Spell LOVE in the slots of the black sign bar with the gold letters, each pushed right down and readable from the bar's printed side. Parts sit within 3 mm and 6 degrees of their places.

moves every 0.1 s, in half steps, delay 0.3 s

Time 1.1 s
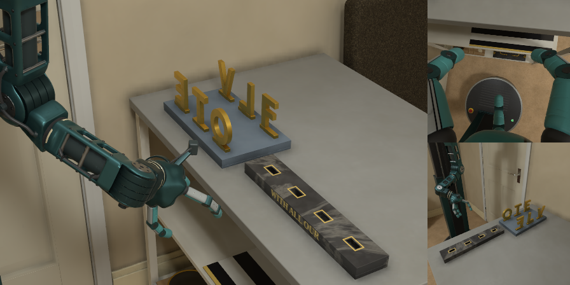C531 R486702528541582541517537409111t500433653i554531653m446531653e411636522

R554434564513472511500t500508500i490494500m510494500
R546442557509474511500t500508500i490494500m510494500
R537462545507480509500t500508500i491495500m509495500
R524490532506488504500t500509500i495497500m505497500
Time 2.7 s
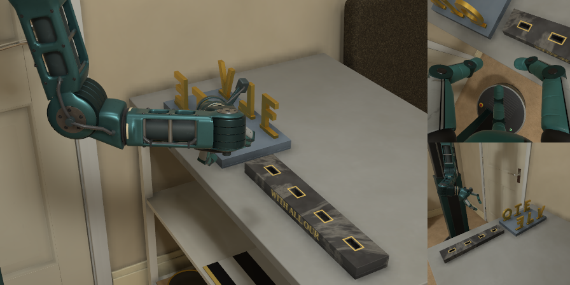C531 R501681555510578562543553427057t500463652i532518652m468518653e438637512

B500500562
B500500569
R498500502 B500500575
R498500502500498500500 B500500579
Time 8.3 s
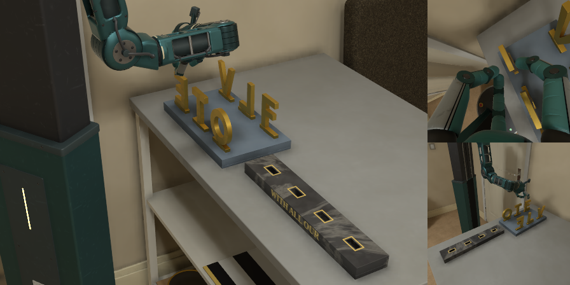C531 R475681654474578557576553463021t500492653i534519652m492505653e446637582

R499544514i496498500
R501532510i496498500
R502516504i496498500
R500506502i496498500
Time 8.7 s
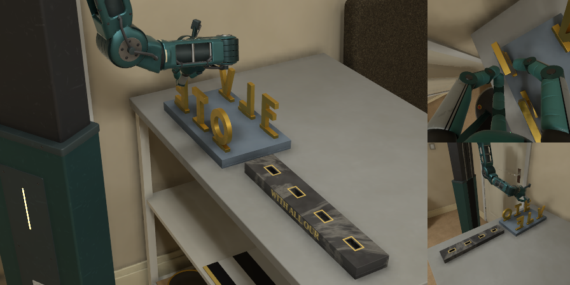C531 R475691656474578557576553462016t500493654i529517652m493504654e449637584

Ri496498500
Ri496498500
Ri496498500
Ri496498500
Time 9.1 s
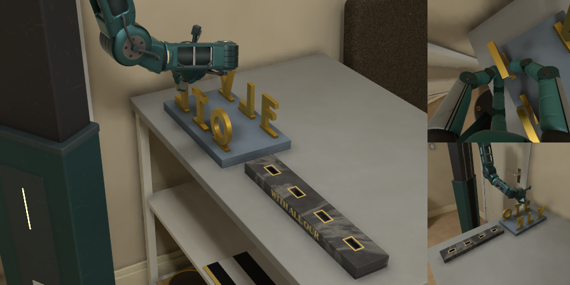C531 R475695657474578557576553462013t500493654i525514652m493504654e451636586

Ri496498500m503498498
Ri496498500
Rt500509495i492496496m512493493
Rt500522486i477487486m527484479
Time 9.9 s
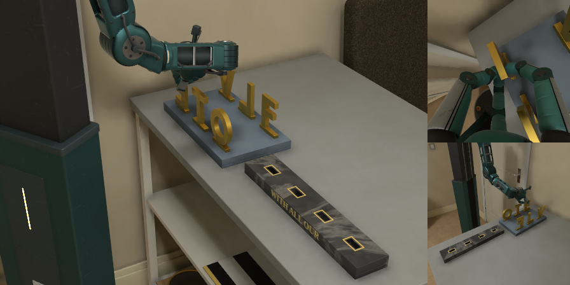C531 R475695657474578557576553462005t500494653i518510651m494503653e450636586

R500470500
R502464500
R500468500
R500480498
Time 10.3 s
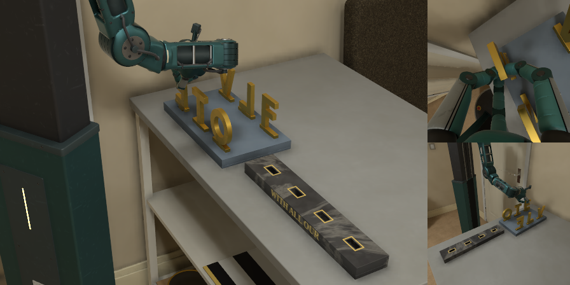C531 R475693657474578557576553462004t500495652i517510651m495503653e450636585

hold
hold
hold
R504480498503498490500
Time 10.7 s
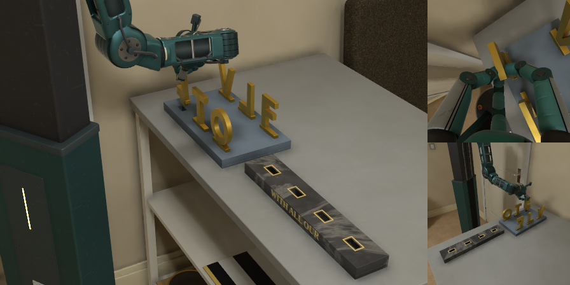C531 R475687657474578557576553462004t500495652i517510650m495503653e448637584

R508460495504496478500
R515458487504492466500
R522466479505488454500
R526474474504486448500
R528482472500486444500
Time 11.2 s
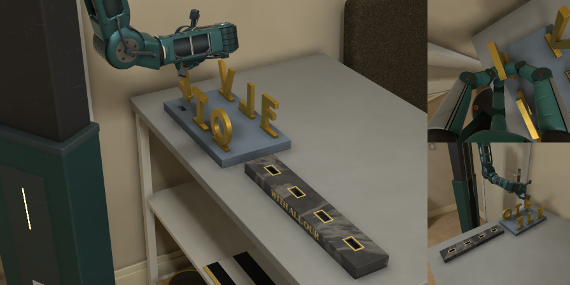C531 R477683656479579558580548464004t500495652i517510650m495503653e446637583

R528488468496484444500
R529490464494484445500
R529490456490482445500
R530492450488482447500
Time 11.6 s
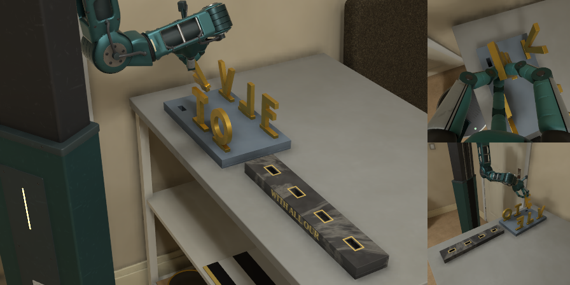C531 R483677651503580559595517473004t500495652i517510650m495503653e440638579

R530494446484482449500
R532494440478482448500
R533494434473480450500
R535494430469480454500
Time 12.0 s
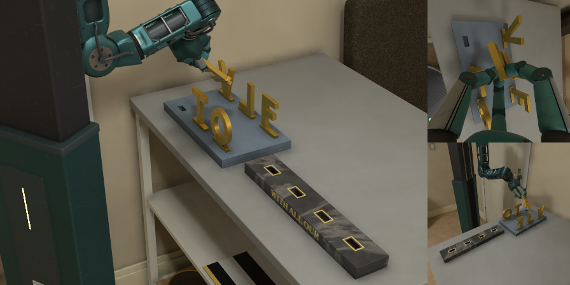C531 R490675642527578557596476486004t500495652i517510650m495503653e434638576

R537494426467480458500
R538494422463478461500
R540492423458478465500
R542490423454478469500
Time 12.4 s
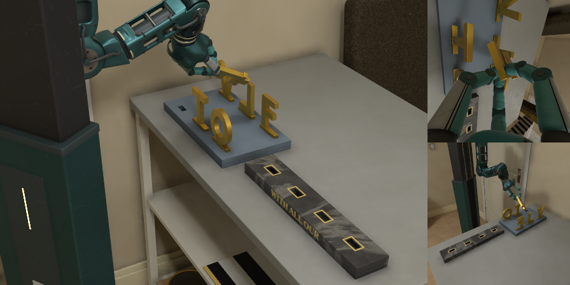C531 R497674629547573549582443506004t500495652i517510650m495503653e428638573

R544486423452478472500
R545484425452478476500
R549484427449476482500
R549484429449476486500
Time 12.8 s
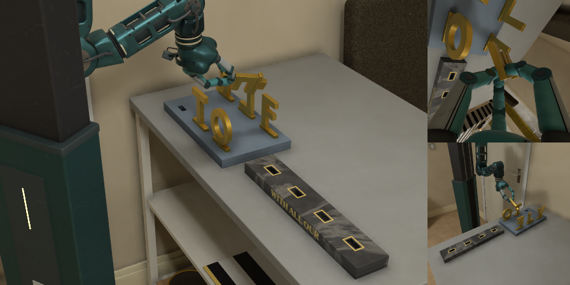C531 R506672612558572538561430537004t500495652i517510650m495503653e425637572

R551484429447476490500
R551484429446476494500
R551484431446476498500
R551488431446476500500
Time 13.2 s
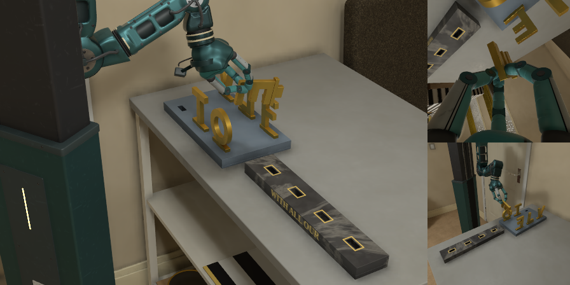C531 R516669596563574523542442570004t500495652i517510650m495503653e428638574

R551490431448474502500
R553494432447474506500i465480472
R553496432447474508500
R553500430449474510500
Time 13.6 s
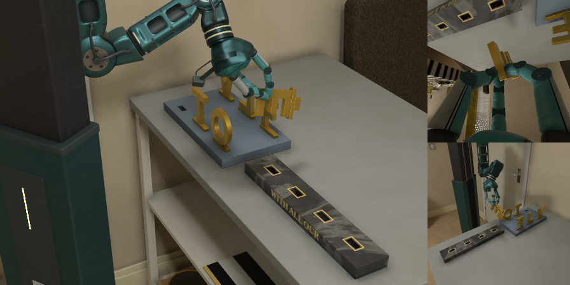C531 R526666581562578505526473593004t500495652i517510650m495503653e435638576

R553504430451472513500
R553508430451472515500
R551510429453470517500
R551514431455470519500
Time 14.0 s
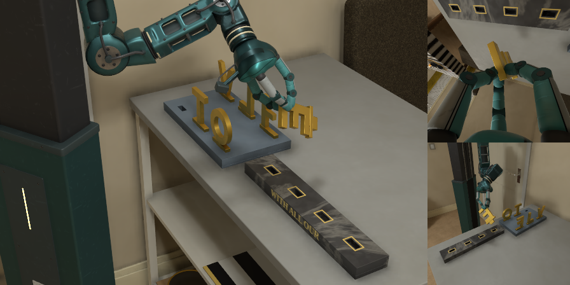C531 R537665565558580487507511599004t500495652i517510650m495503653e442638578

R549518431456470523500
R549522431458470525500
R547524433460468527500
R545528435462466529500
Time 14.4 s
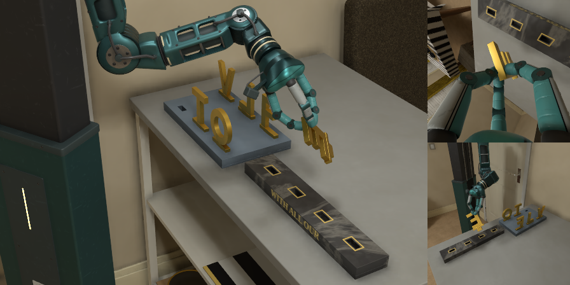C531 R547667550552580471483543589004t500495652i517510650m495503653e449637577

R543532437464466531500
R543536437468468532500
R538544441472470530500
R534550450476472528500
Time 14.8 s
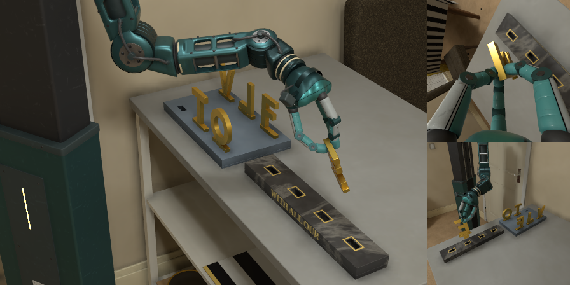C531 R557672535544579457455560566004t500495652i517510650m495503653e458635575

R522550468484480521500
R515542481491488511500
R507526492
hold
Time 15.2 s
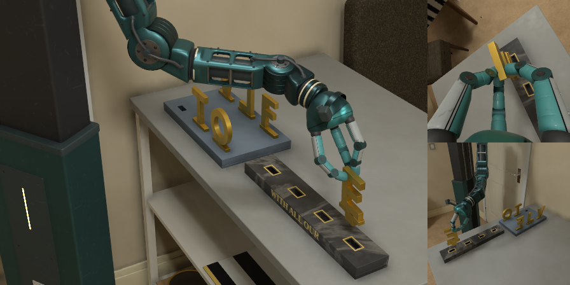C531 R564681522536578448429559540004t500495652i517510650m495503653e468631571

hold
hold
R496506502500498500500
R496510502502496498500
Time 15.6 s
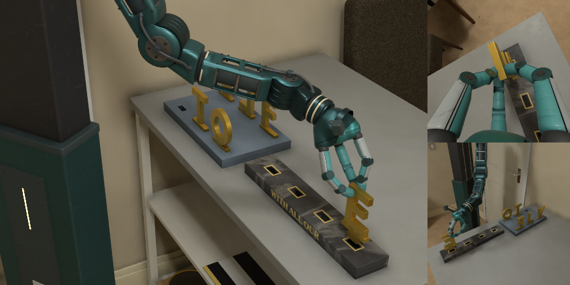C531 R566686519534577446425557533004t500495652i517510650m495503653e472629569

R496512500502496498500
R498512500
R498514500
R500514500
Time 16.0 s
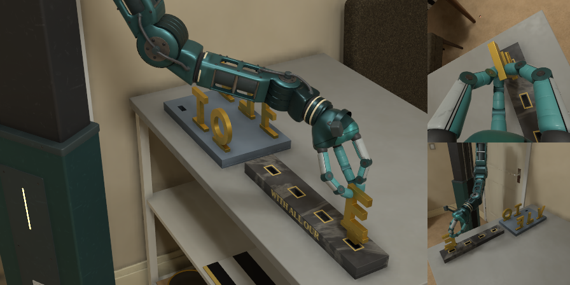C531 R566687520536577448424557533004t500495652i517510650m495503653e472630569

R500518500
R500524502t500531475
R498532504t500530476i469482475
R498538506
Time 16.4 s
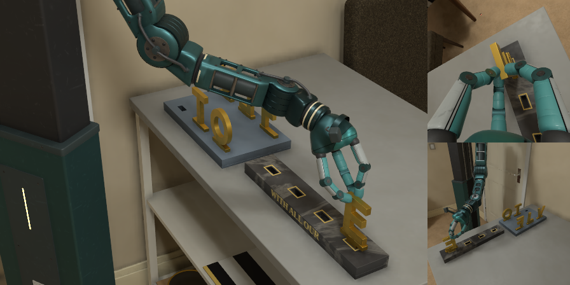C531 R566690519536577448424557532000t500496652i513507648m494504653e472629568

hold
R498538506506498502500
hold
hold
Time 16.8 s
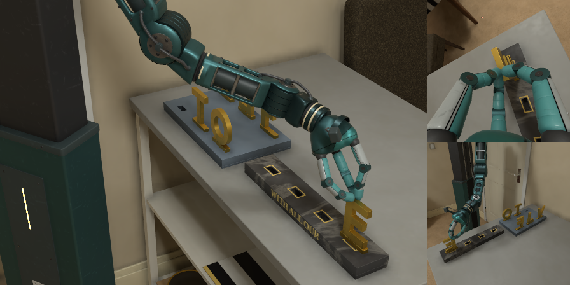C531 R566690519537576446425559531000t500498651i513507648m493504654e475628568

R494526506i470482476
R496514506
R498498504
R498482502i469482475
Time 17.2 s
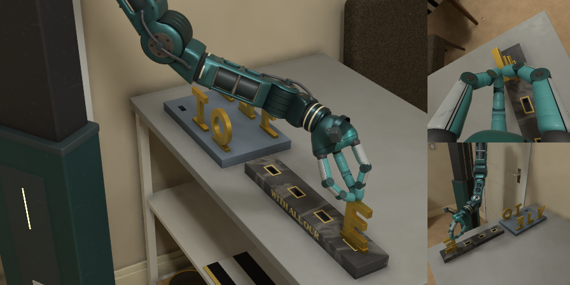C531 R566690519537575446426559531000t500498651i513507648m493504654e475628568

R500466502i469482474
R500454502
R498466504i469482473
hold
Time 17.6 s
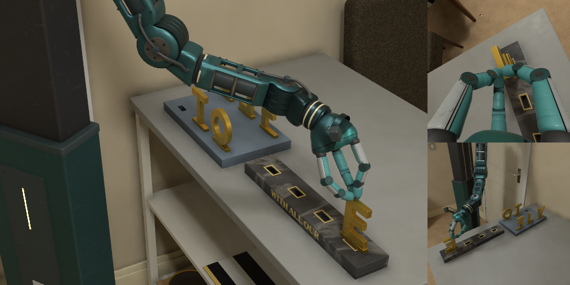C531 R566689520536577448424557532000t500498651i513507649m493504654e471630569

hold
R502502498
hold
hold
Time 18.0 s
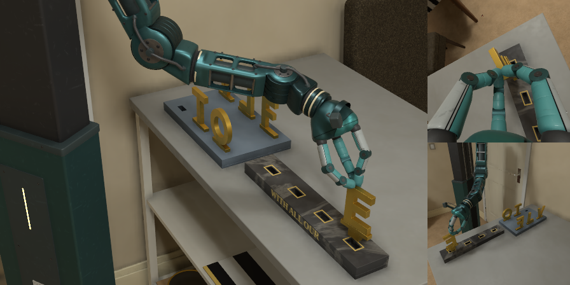C531 R566682520537577448425557532000t500499651i512507649m493504654e469631569

hold
hold
R498500500
hold
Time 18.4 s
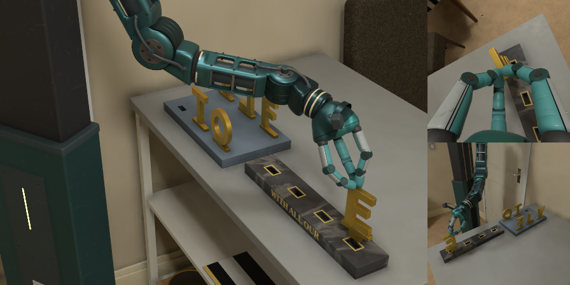C531 R566683520537577448424557532000t500499651i512507649m493504654e469631569

hold
hold
hold
R498500500498506500500
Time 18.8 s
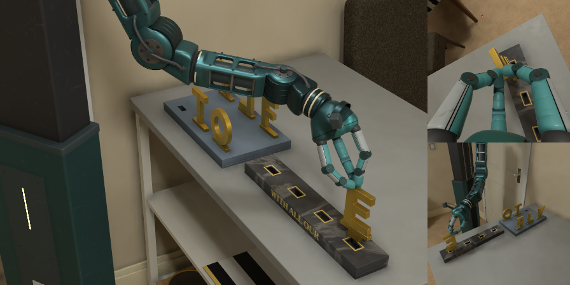C531 R566683520537577448425557532000t500499651i512507649m493504654e469631569

R500502500496512502500
R502502500496516502500
R502502500496516500500
R500502500496514500500
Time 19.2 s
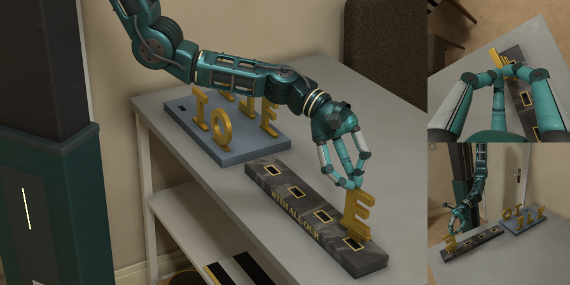C531 R565683519535577447425557534000t500499650i512507649m493504654e469631569

R500502500496514500500
R500500500
hold
hold
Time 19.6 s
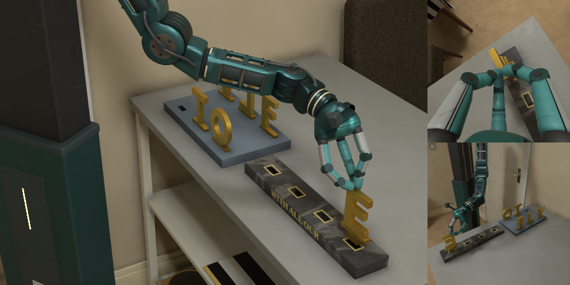C531 R566683519529575441429558540000t500499650i512507649m493504654e474629570

hold
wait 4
R502504502498502502500
R502508502
R502512502
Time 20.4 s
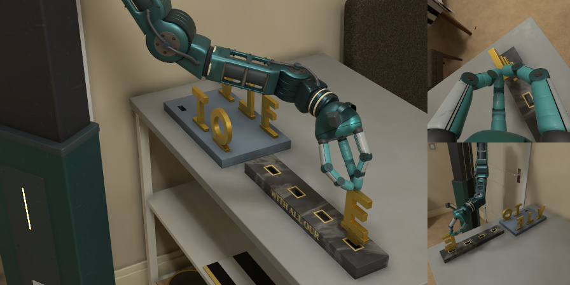C531 R566683519527575440430559541000t500499650i513507649m492504654e476627570

R500516500
R500518500
R500518500
R500518500
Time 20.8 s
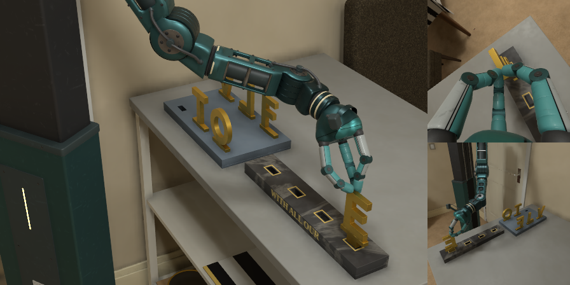C531 R566685519526575439430558541000t500499650i513507650m492504654e478626571

R500516500
hold
hold
hold
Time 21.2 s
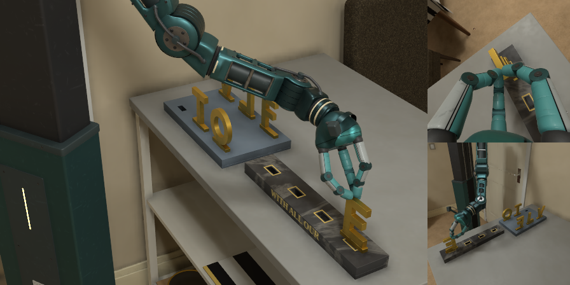C531 R566689519526575439430559541000t500499650i513507650m492504654e481625570

hold
Rt500497498i501501497m513492490
Rt500484502i509505498m491505500
Rt500485502i509505498m491505500
Ri509505498m492505501
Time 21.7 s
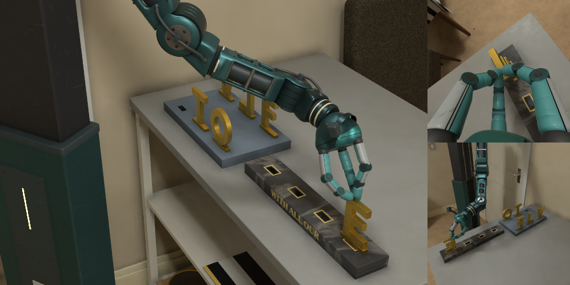C531 R566689519526574439430559541000t500499650i513507650m492504654e482624570

Ri513508501m496502500
Ri514508504
Ri510506505
Ri504502504
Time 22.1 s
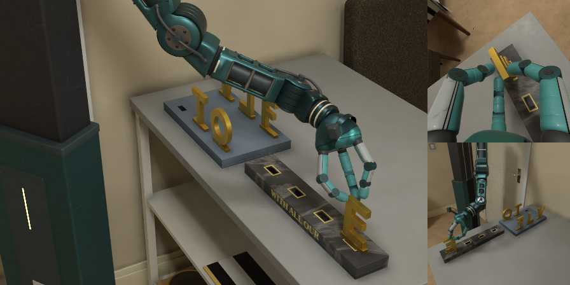C531 R566690519526575439430558541023t500483653i522513647m485509653e482624570

hold
hold
R500480506
R499456514
R496436522
